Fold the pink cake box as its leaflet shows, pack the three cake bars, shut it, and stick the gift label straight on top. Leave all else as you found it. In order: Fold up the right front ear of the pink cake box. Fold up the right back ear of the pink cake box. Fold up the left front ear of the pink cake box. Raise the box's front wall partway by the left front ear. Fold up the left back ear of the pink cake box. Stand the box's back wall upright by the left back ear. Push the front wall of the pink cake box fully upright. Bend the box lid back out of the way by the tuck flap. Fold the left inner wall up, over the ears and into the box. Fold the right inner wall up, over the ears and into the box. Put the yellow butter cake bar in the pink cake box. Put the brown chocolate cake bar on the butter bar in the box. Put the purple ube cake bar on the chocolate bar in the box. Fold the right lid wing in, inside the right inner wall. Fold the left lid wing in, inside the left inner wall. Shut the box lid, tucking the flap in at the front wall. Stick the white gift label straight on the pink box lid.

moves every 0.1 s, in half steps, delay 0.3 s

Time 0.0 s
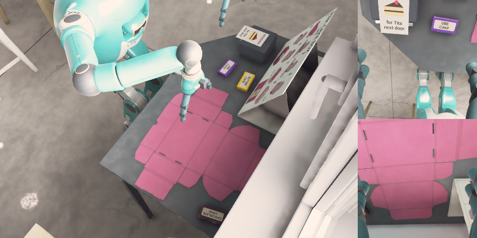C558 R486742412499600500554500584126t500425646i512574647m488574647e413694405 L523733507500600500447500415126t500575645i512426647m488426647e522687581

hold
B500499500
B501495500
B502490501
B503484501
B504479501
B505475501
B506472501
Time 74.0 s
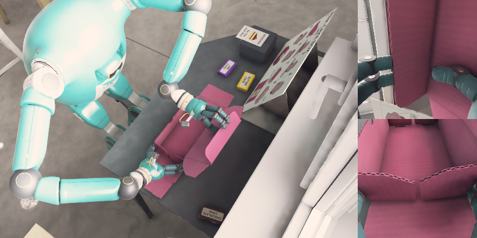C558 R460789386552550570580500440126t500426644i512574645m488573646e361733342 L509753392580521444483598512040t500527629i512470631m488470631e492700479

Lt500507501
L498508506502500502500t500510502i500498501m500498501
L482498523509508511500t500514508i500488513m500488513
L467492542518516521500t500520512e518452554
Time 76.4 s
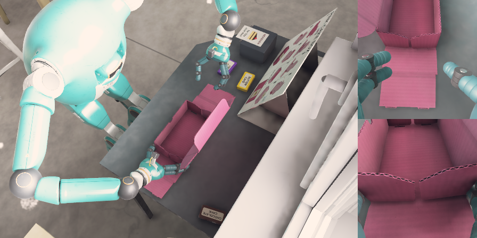C558 R460789386552550570580500441126t500426644i512574646m488573646e361733342 L498766450460570441418501557068t500543642i512459643m488459643e500703552

hold
Lt500505501i500494501m500494501
Lt500523501i500481501m500481501
Lt500542494i500456495m500456495
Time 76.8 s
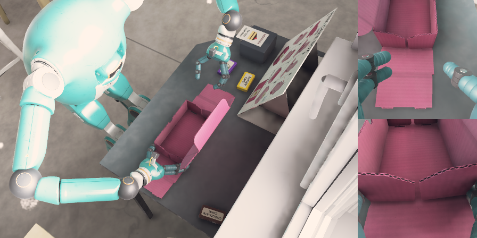C558 R460789386552550570580500441126t500426644i512574646m488573646e361733342 L498766450459570441418500557068t500543642i512459643m488459643e500703552

Lt500549485i500452488m500452488
Lt500537483i500459484m500459484
Lt500520487m500478487
Rt500522506m500469506 Lt500509493i500490493m500490493
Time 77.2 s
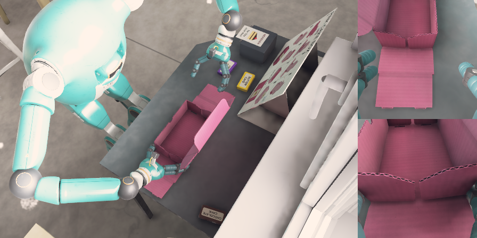C558 R460789386552550570580500441126t500426644i512574646m488573646e361733342 L498766450459570441418500557126t500581639i512420641m488420641e500703552

Lt500505495
Lt500500499i500501500m500502501
L497504512t500490508i500511506m500512507
L492510527t500488510i500513509m500513509
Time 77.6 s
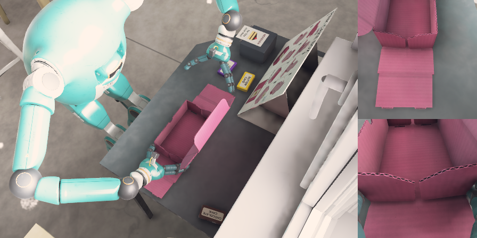C558 R460789386552550570580500441126t500426644i512573646m488573646e361733342 L498766450459570441418500557126t500601626i512398629m488398629e500703552

L491512537t500488509i500513508m500513508
L493512540t500489509i500511508m500511508
L495512538t500489507i500513508m500513508
L495514536502498500500t500489507i500512507m500512507
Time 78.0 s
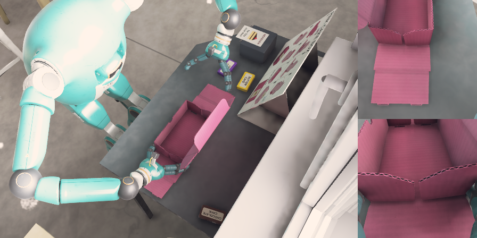C558 R460789386552550570580500440126t500425644i512573646m488573646e361733342 L496767455459570441418500557126t500591635i512410637m488410637e498703556

L497512534t500488505i500513505m500513505
L499512532t500491504i500512503m500512503
R498506502 L508512527t500493502i500510501m500510501
R498502500 L519514518t500496501i500514501m500513501
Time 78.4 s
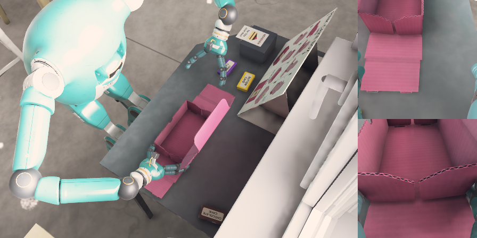C558 R460789385552550570580500440126t500425644i512573646m488573646e361733342 L496770463460570441417500556126t500578644i512424645m488425645e495703563

R498502498506500496500 L527514514t500495500i500513500m500512500
R496500496515500489500e485538507 L529512512t500491500i500512500m500511500
R496500494521500486500 L529530514498500500500t500490500i500512500m500511500
R496500494523500486500e483564515 L529556516494498504500t500490500i500512500m500511500e511520491
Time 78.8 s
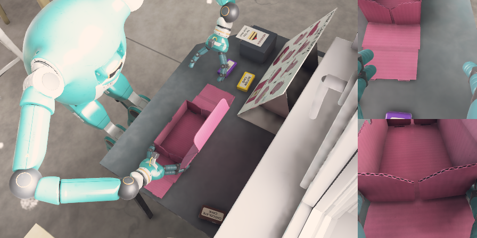C558 R460789385552549570581500441126t500425644i512573646m488572647e361733342 L498772467460570441417500556115t500571646i512438647m488438647e493704565

R496500494523500484500 L520566504492498505500t500491500i500512500m500511500
R496500494523500484500e486564521 L505558484492500505500t500491500i500512500m500511500
R496498494517500489500 L487534465494502502500t500491500i500512500m500512500e518532479
R498502498 L478510452494504496500t500491500i500505500m500511500
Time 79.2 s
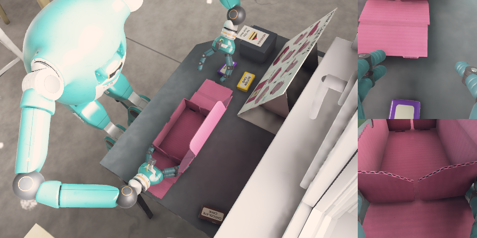C558 R460788384556531577581501441126t500425644i512572646m488572647e357746345 L504782469459567438417500556087t500557646i512455647m488453647e496708562

R500502502496500504500e498504502 L481490458491516483500t500490500i500505500m500505500
R502502506485500509500e498492498 L492476471486528471500t500490500i500503500m500504500
R504500506479500512500t500522506i500489503 L499470482483534465500t500490500i500503500
R506500506479500514500 L501472486479536462500t500500499
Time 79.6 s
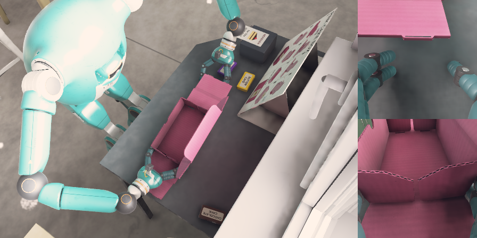C558 R459788384557523579581501441126t500425644i512572646m488572647e356751347 L501787462457565437419504559067t500548646i512464647m488464647e498713559

R506502506479500514500 L503474484475536464500t500494499i500507499m500507499
R504502506477500514500 L502478480472536468500t500487498i500512498m500512498
R502504504483500511500 L500482474468534471500t500482497i500514497m500513497
R498510504492500505500 L498484470464534473500t500499501i500495501m500495501
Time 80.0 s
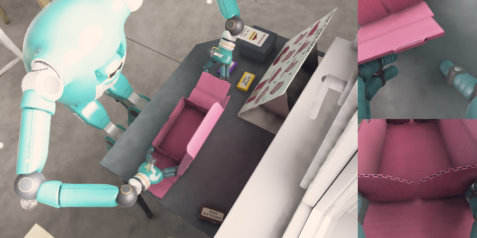C558 R460788385554542574581500441126t500424644i512572646m488571647e357744345 L501780458459567438444536575055t500540645i512468646m488468647e499712557

L495484465462534473500t500505501i500489502
R498510502 L493484461464532471500i500486502
L491482457466532469500i500489501m500496500
L489482455471532466500
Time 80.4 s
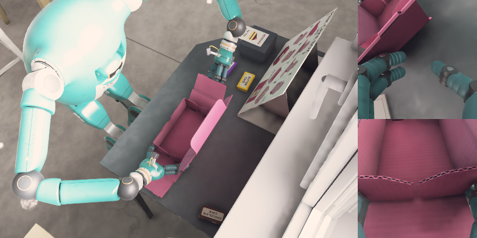C558 R460789386551549570581500441126t500424644i512572646m488571647e358741344 L501777452456560433470560574037t500529645i512475645m488474646e500715556

L486482451473532462500
L478482444473530460500
L471488440476524468500
L467496439484518477500i500498500
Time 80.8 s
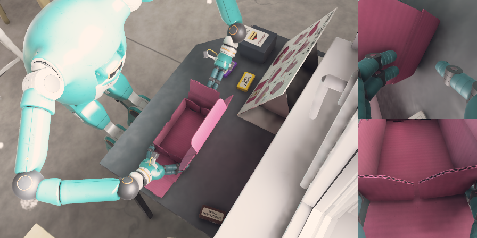C558 R460789386551549570581500441126t500424644i512572646m488571647e358740344 L498772442453555431508581559051t500533645i512464647m488467647e502721550

R496510500 L470502448504510476500i500499500
L473508458524504470500i500500501
L480510468537498465500i500503500e511418431
L488512479541494461500m500498501e506412426
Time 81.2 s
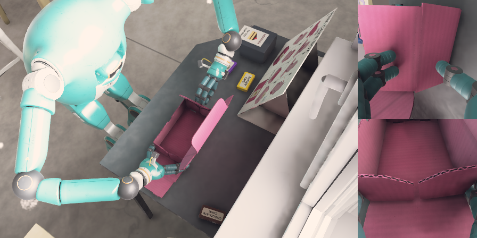C558 R460789386551550570581500441126t500424644i512572646m488572647e358740344 L492771430455558432533581548050t500534645i512463647m488469646e505723541

L491514485539494457500i500504500m500498501
L493518487538494455500t500501500i500502499
L497520486536492455500t500497500i500503499m500503499
L501522486532488452500t500494499i500504499m500505499
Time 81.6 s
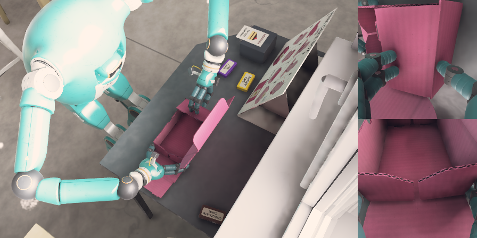C558 R460789386552550570580500441126t500424644i512572646m488572647e358740344 L489773425476584450552554566052t500534645i512465647m488467647e506707526

L505516490521490464500m500505499
hold
Lt500496500i500502501m500501500
Lt500498500i500501500m500499500
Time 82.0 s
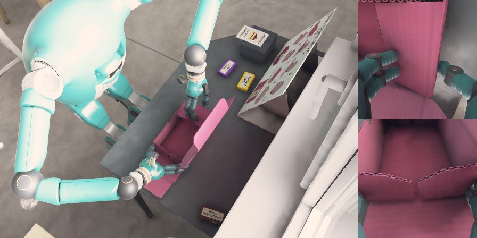C558 R460789386552550570580500440126t500424644i512572646m488572647e358740344 L489776423506595469560522577048t500534645i512467646m488470646e503697510

Rt500523506i500489504m500472505 Lt500499500i500500501m500498500
hold
L508512497503496486500t500494499i500504500m500502500
L512522495507492466500t500493499m500504499e486482453
L514526497503490458500t500495500m500503500
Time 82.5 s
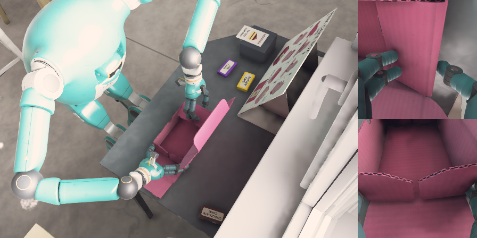C558 R460789386552550569580500440126t500424644i512573646m488572647e358740344 L489776423508595469560520578048t500534645i512467646m488470646e503697509

L516524499495490459500t500496500i500505500m500502500
L518522501491492463500t500496500m500502501
L518522503489492465500m500502500
L518520503485494467500
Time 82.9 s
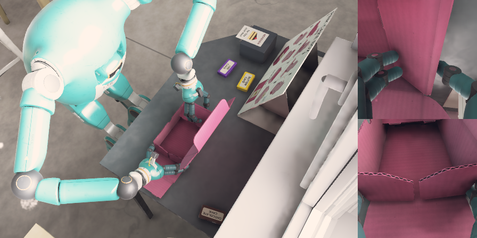C558 R460789386552550569580500440126t500425644i512573646m488572646e358740344 L491780422530591471559506580043t500530645i512468646m488473646e500695500

L516518503482496469500t500496499i500506499m500503499
L516518503484498471500m500503500
L512512501490500477500t500497500
Lt500497500i500506500m500503500
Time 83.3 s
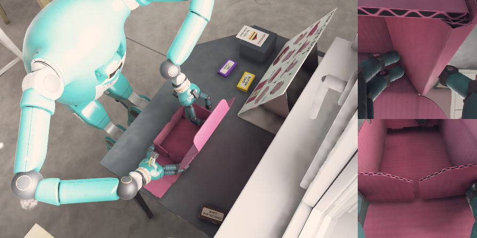C558 R460789386552550569580500440126t500425644i512573646m488572646e358740344 L495783422552577464556500583038t500527645i512469646m488475646e500700495

Lt500496500i500506500m500504500
Lt500495499i500507499m500504499
R500500500500500500500 L500500500500500500500t500495499i500508499m500505499
Lt500494499i500509499m500506499
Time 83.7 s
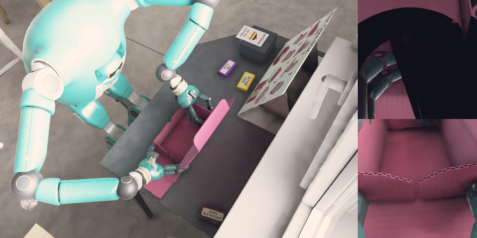C558 R460789386552550569580500440126t500425644i512573646m488572646e358740344 L497785422562567460556498583030t500523644i512473646m488478646e500703493

Lt500494499i500509499m500506499
L502500500t500494498i500509498m500506499
Lt500492498i500509498m500507499
Lt500492497i500508497m500507498
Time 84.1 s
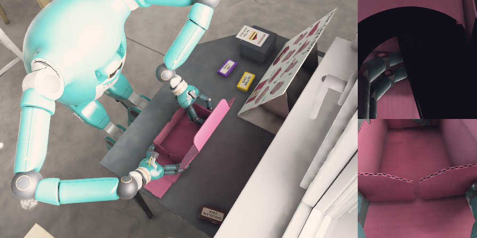C558 R460789386552550569580500440126t500424644i512573646m488572646e358740344 L497785422562567460556498583020t500517643i512477646m488483645e500703493

Lt500491497i500508498m500507498
Lt500490497m500508498
Lt500490496i500506499m500508497
L498502500500500498500t500489496i500505499m500508497
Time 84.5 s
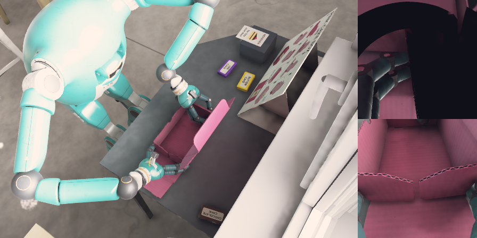C558 R460789385552550569580500440126t500424644i512573646m488572646e358740344 L497785422562567460556498583012t500514643i512484645m488487645e500703494

R502502502 L500504500503500490500t500488495i500505499m500509497
L502504500505502488500t500488495i500505499m500510497
L502502500505502490500t500487495i500506498m500511496
L502502500502500496500t500487494i500508498m500512495
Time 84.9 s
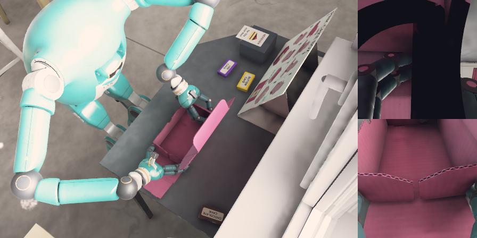C558 R460789385552550569580500440126t500424644i512573646m488572646e358740344 L497785423563567460556497583005t500511642i512488644m488489644e500704492

Lt500486493i500509497m500513494
L502502500496500504500t500485493i500510497m500514494
L502502500489500507500t500484492m500515494
L502502500487500509500
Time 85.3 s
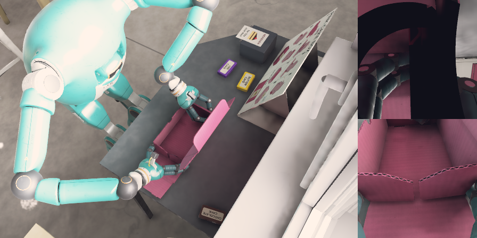C558 R460789385552550569580500440126t500424644i512573646m488572646e358740344 L498785423566564461556492582004t500510643i512488645m488489645e499704491

L502500500485500509500
L500502500487500507500
L500502500m500517493
hold
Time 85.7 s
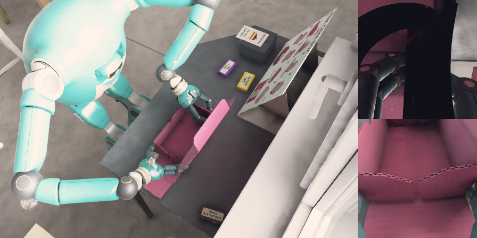C558 R460789385552550569580500440126t500424644i512573646m488572646e358740344 L498785423563565457557500582004t500510643i512489645m488489645e501705496

hold
R500500500t500513504i500494502m500484504 L500498500498498494500t500486494i500507498m500514494
Rt500501500i500499500m500499500 L500496500497498486500t500490496i500504499m500511495
R498500498t500499500i500501500m500501500 L500494500495498482500t500492497i500502500m500510496
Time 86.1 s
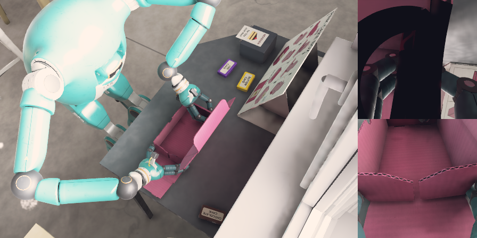C558 R460789385552550569580500440126t500424644i512573646m488572646e358740344 L498785423561564454557505582004t500510643i512489645m488489646e502706497

Rt500498500i500502500m500502500 L500496500497500484500t500494498i500501500m500509497e492508477
R498500498t500497500i500503500m500503500 L500504500499500490500t500496498i500501500m500508497
R496498494t500495498i500504498m500505498 L500512500i500500499m500509496
R489486481500498502500t500490494i500509494m500512493 L500520500498498498500t500497499i500500499m500508496
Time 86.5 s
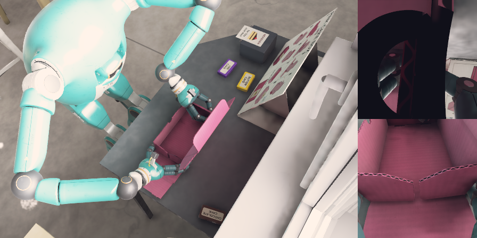C558 R460789385552550569580500440126t500422643i512576645m488575645e358740344 L498784423567557453556501583005t500510643i512488646m488488646e501708493

R479470464496496504500t500491494i500508494m500509494 L500526500i500499500
R468456449492496505500t500496497m500505496 L500532500t500498499i500503499m500505498
R459452441489496507500t500501500i500501499 L500534500i500504499
R456456444487496509500i500498501 L500534502t500497499
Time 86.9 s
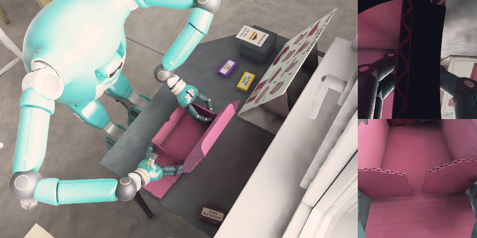C558 R458787383551551570581500441126t500413639i512584641m488583642e356737343 L498785423568556452557501582006t500510643i512487645m488488646e501708494

R461466455487498509500
R478480474
R493494491498500504500 Lt500497499i500502500
hold
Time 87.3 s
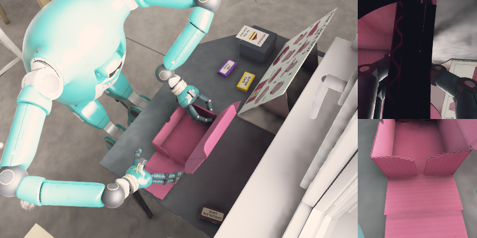C558 R449777371546559566582499443126t500412638i512587638m488586639e349725343 L498786423566558452558502582006t500511644i512488645m488489646e501708494

hold
hold
hold
R504500496
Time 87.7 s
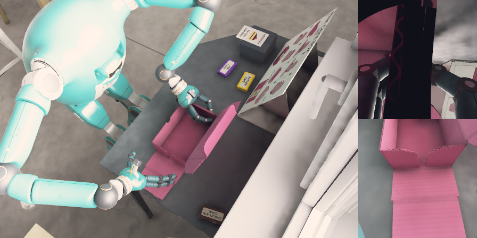C558 R447775369545562565582500443126t500413638i512586639m488586639e349724343 L497786423566559452558502582006t500512644i512488646m488489646e501708494

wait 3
L502532502
hold
L502534502
hold
hold
R502502496
hold
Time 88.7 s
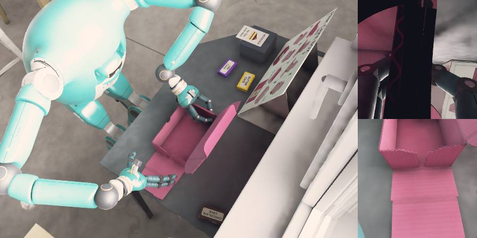C558 R447775369545562565582500443126t500413638i512586639m488586639e349724343 L497786423565559452558502582006t500512644i512488646m488489646e501708494

hold
hold
L502536502
L502538502
L502540502
L502542502
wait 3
L504520502t500491496i500506497m500508497e492524471
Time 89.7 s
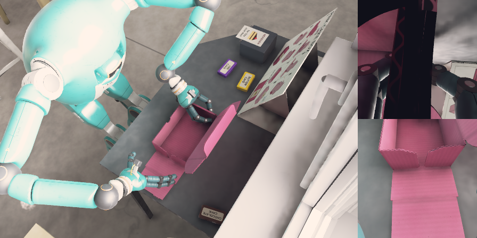C558 R447775369545562565582500443126t500413638i512586639m488586639e349724343 L497786423565560452558502581006t500512644i512489646m488489646e501708495

L504502502t500484493i500511495m500513495e494510477
L504492500t500481491i500513494m500516493e494508479
L502488500495496488500i500514494
L500494500498498500500
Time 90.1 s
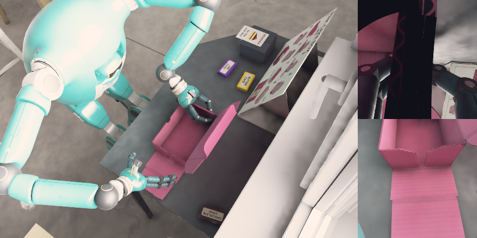C558 R447776369545562565582500443126t500413638i512586639m488586639e349724343 L497786423565560453557501582005t500511644i512489645m488489646e501707494

L502500498501500512500m500516493
L504504500497500518500
L502504500493500517500
L500502500493500511500
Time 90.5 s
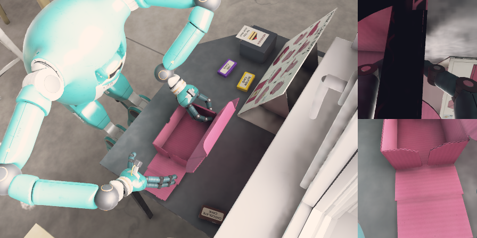C558 R447775369545562565582500443126t500413638i512586639m488586639e349724343 L498785423565560454556502583004t500510644i512489645m488490646e501706495

hold
hold
hold
hold
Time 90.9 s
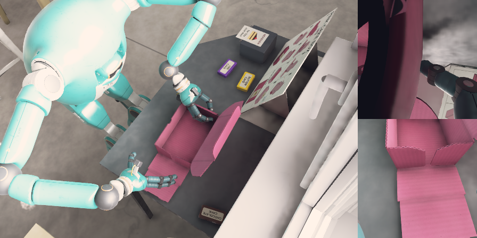C558 R447775369545562565582500443126t500413638i512586639m488586639e349724343 L498785423560564452556510582004t500510644i512489645m488489646e503706499

L498500502
hold
hold
hold
L500498500501500490500t500487494i500510496m500514494
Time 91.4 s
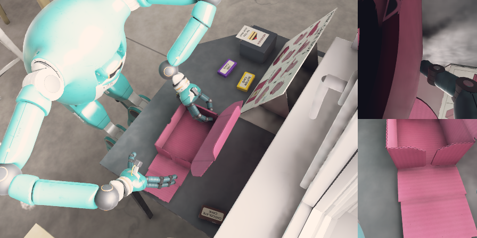C558 R447775369545562565582500443126t500413638i512586639m488586639e349724343 L498785423560564452556510582004t500510644i512489645m488489646e503706499

L498496502501500482500t500490495i500508497m500511495
L496496502502500480500t500492497i500506498m500510497
L498498500502498480500t500493498i500505498m500508497
L500506500t500494498
L500514500500500496500t500495498i500504498m500507497e493508483
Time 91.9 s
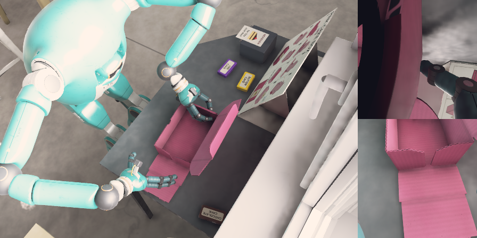C558 R447775369545562565582500443126t500413638i512586639m488586639e349724343 L498784423565559452556505582004t500510644i512489646m488489646e502707495

L502520502m500506497e498508494
L500520500t500496498
L498524500
L498526502i500504499
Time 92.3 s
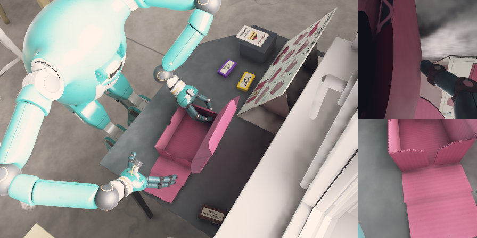C558 R447775369545562565582500443126t500413638i512586639m488586639e349724343 L498785423569554453556500583005t500511645i512488646m488489646e501709492

L498526502i500503499m500504498
hold
hold
hold
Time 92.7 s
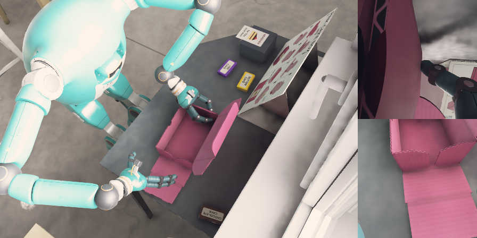C558 R447775369545562565582500443126t500413638i512586639m488586639e349724343 L498787423568556452557502582005t500511644i512488646m488489646e501709494

hold
L498524500t500496499
L498528500
L500532500
L500536500
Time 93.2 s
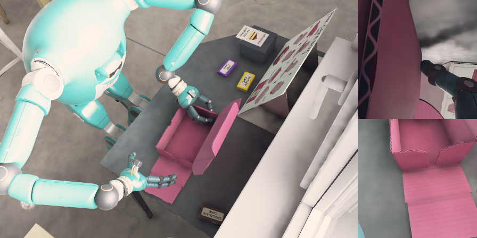C558 R447775369545562565582500443126t500413638i512586639m488586639e349724343 L498787423567556451558502582006t500511644i512488646m488489646e501710494

hold
hold
hold
L500538502
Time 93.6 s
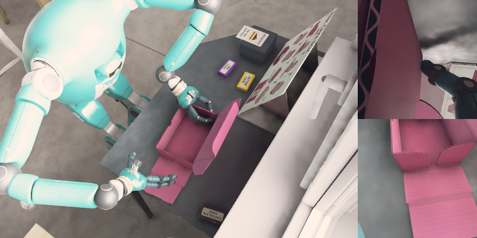C558 R447775369545562565582500443126t500413638i512586639m488586639e349724343 L498788423567556451558503582006t500511645i512488645m488489646e501710494

hold
L500540502
hold
hold
L500542502
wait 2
R502496500513500493500 L500536502
R500488500523500484500 L500530502504496494500
R498486500527500482500 L498524500502498496500
R498486500527500482500 L498518500
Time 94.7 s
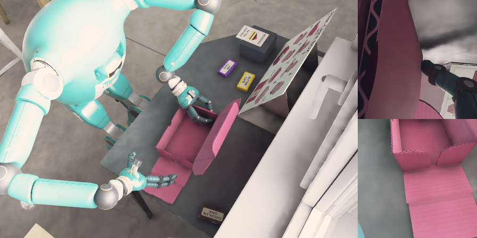C558 R447775369545561565582500443126t500413638i512586639m488586639e349724343 L498788423567555450558504582006t500512645i512488645m488490646e501711494

R498486502527500482500e487550507
R496486502525500482500e487558509
R498492500517500489500 Le495508484
hold
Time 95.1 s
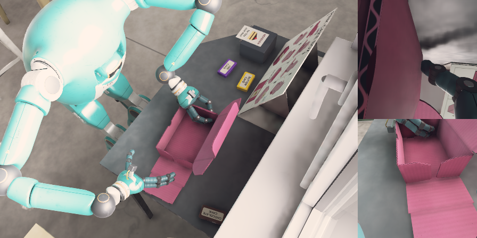C558 R447771370552540575582500443126t500413638i512586639m488586639e345732344 L498788423567556450558503582006t500512645i512488645m488490646e502711494

hold
hold
R500502498
hold
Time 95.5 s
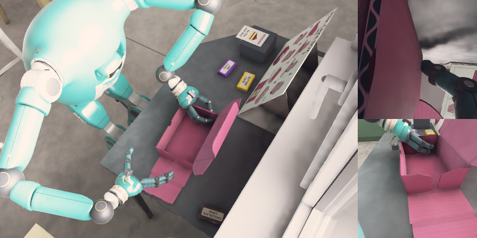C558 R446769370555529578582500443126t500413638i512586639m488586639e344736345 L498788423567556450558503581006t500512645i512488645m488490646e501710494

hold
R498502498
hold
R500502500
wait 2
